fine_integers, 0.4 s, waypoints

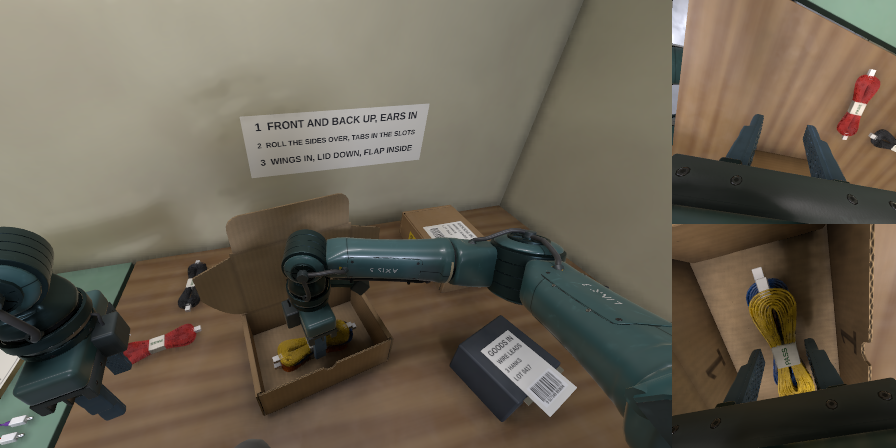R 411 -59 46, -1 -1 -100, -99 -15 1, 48. L 346 207 152, 0 -1 -100, 99 16 0, 48. Base. Camera 113 -22 535, 77 -20 -60, -25 -97 0
41095,-5862,4571,23739,-20349,58,4808,34588,20712,15158,20379,23864,-57,4802,0,0,0

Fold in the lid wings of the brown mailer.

40704,-5902,11475,23741,-20355,54,4808,34570,20690,15169,20380,23864,-57,4802,-4,-9,-1
